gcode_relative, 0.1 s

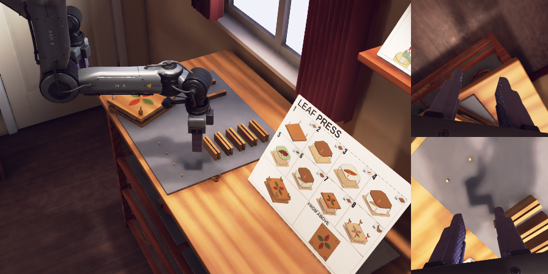R 346 -346 102, 0 0 -100, 44 90 0, 40. L 117 151 108, 0 0 -100, 65 76 0, 46. Base. Camera -77 -1310 1024, 32 69 -65, 91 -42 1

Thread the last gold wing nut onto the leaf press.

T1 G91 G1 X6.1 Y-15.8 Z0.0 A-0.1 B0.2 C-11.1 S40.0
